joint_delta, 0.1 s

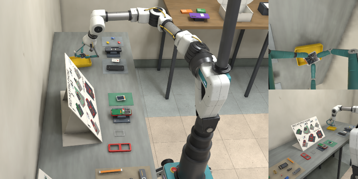R joints 108 73 -104 76 -100 70 -149, 638 -582 65, 34 -21 -92, 83 -38 40, 34, tips 0 -24 166, 18 10 167, -22 13 167. Torso joints 294. Camera 666 1150 1266, -17 -75 -64, -98 16 7

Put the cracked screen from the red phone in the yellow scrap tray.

R460414495288609539334485t500506497i499499500m505493497 T499
